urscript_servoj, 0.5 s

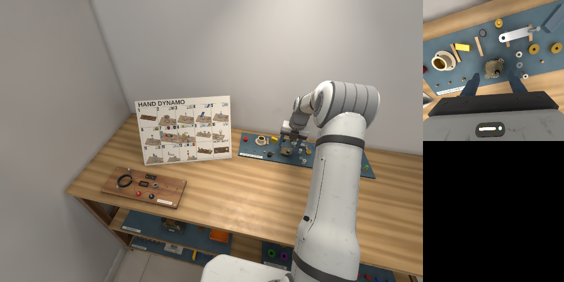R joints 4 49 79 0 51 5, 701 -44 73, 1 0 -100, -15 -99 0, 64. Torso joints 556. Base. Camera 3 169 730, 69 16 -71, 23 -97 0
servoj([0.0684, 0.8630, 1.3826, -0.0009, 0.8905, 0.0859])
rq_move(107)
set_torso([0.556])
set_base([0.000, 0.000, 0.0000])

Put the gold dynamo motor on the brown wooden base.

servoj([0.0567, 0.8824, 1.3436, -0.0037, 0.9179, 0.0991])
set_base([0.000, 0.000, 0.0001])
